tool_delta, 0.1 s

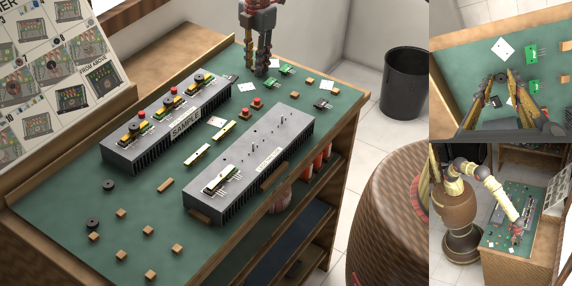R 95 854 1267, 0 100 -1, 67 -1 -74, 32. Base. Camera 890, -1 67 74, 100 2 0

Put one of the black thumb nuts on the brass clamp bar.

R500501500501500500468
